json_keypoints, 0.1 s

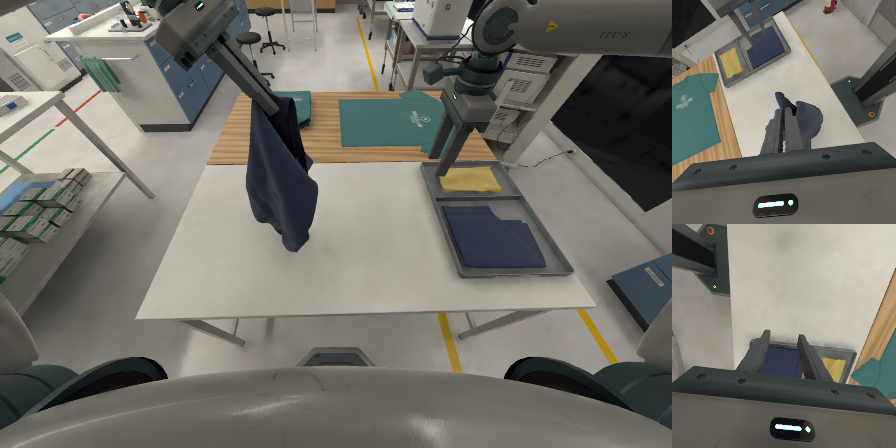R 559 -244 1182, 0 0 -100, 100 -1 0, 51. L 561 122 1318, -2 -58 -82, -95 26 -16, 5. Base. Head 0 54. Camera 129 0 1535, 58 0 -82, 0 -100 0
{"right": {"points": [559.1, -243.4, 1302.2, 523.4, -243.8, 1182.3, 594.3, -244.2, 1182.1]}, "left": {"points": [563.7, 190.6, 1416.0, 549.0, 124.8, 1315.9, 573.0, 118.3, 1319.8]}, "base": [0.0, 0.0, 0.000], "head": [0.000, 0.951]}

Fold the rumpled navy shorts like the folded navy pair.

{"right": {"points": [559.0, -243.4, 1302.3, 523.3, -243.9, 1182.4, 594.2, -244.2, 1182.3]}, "left": {"points": [576.3, 194.1, 1444.9, 564.5, 116.7, 1353.5, 584.4, 114.6, 1354.9]}, "base": [0.0, -0.1, 0.000]}
